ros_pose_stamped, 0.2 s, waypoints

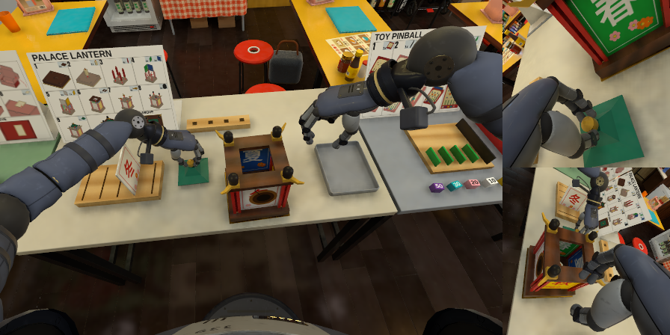R 446 -150 312, 0 0 -100, 35 94 0, 37, tips 15 20 124, 24 73 125, 6 73 125, -10 40 66, -22 39 60. L 565 193 63, 0 0 -100, -33 94 0, 15, tips 15 -31 124, 24 -60 125, 6 -61 124, -10 -43 56, -22 -42 51. Base. Head 0 56. Camera 121 0 693, 56 0 -83, 0 -100 0
right_pose: {position: {x: 0.4463, y: -0.1498, z: 0.3122}, orientation: {x: 0.178, y: 0.984, z: 0.000, w: 0.001}}
right_gripper: {position: 0.0375}
right_thumb: {thumb_x: 0.0151, thumb_y: 0.0204, thumb_z: 0.1241}
right_index: {index_x: 0.0235, index_y: 0.0726, index_z: 0.1251}
right_middle: {middle_x: 0.0065, middle_y: 0.0732, middle_z: 0.1254}
right_ring: {ring_x: -0.0098, ring_y: 0.0398, ring_z: 0.0656}
right_little: {little_x: -0.0215, little_y: 0.0389, little_z: 0.0600}
left_pose: {position: {x: 0.5654, y: 0.1927, z: 0.0631}, orientation: {x: -0.168, y: 0.986, z: 0.000, w: 0.000}}
left_gripper: {position: 0.0151}
left_thumb: {thumb_x: 0.0151, thumb_y: -0.0306, thumb_z: 0.1239}
left_index: {index_x: 0.0237, index_y: -0.0603, index_z: 0.1252}
left_middle: {middle_x: 0.0062, middle_y: -0.0611, middle_z: 0.1243}
left_ring: {ring_x: -0.0099, ring_y: -0.0431, ring_z: 0.0556}
left_little: {little_x: -0.0219, little_y: -0.0418, little_z: 0.0509}
base: {forward: 0.0000, left: 0.0000, turn_left: 0.000}
head: {pan: -0.002, tilt: 0.978}

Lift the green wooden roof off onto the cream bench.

right_pose: {position: {x: 0.4463, y: -0.1501, z: 0.3123}, orientation: {x: 0.178, y: 0.984, z: 0.000, w: 0.001}}
right_gripper: {position: 0.0372}
right_thumb: {thumb_x: 0.0152, thumb_y: 0.0205, thumb_z: 0.1243}
right_index: {index_x: 0.0235, index_y: 0.0717, index_z: 0.1252}
right_middle: {middle_x: 0.0065, middle_y: 0.0734, middle_z: 0.1254}
right_ring: {ring_x: -0.0099, ring_y: 0.0399, ring_z: 0.0662}
right_little: {little_x: -0.0213, little_y: 0.0388, little_z: 0.0595}
left_pose: {position: {x: 0.5654, y: 0.1927, z: 0.0611}, orientation: {x: -0.167, y: 0.986, z: -0.001, w: 0.002}}
left_gripper: {position: 0.0219}
left_thumb: {thumb_x: 0.0149, thumb_y: -0.0266, thumb_z: 0.1243}
left_index: {index_x: 0.0239, index_y: -0.0649, index_z: 0.1255}
left_middle: {middle_x: 0.0062, middle_y: -0.0656, middle_z: 0.1246}
left_ring: {ring_x: -0.0100, ring_y: -0.0434, ring_z: 0.0554}
left_little: {little_x: -0.0215, little_y: -0.0418, little_z: 0.0509}
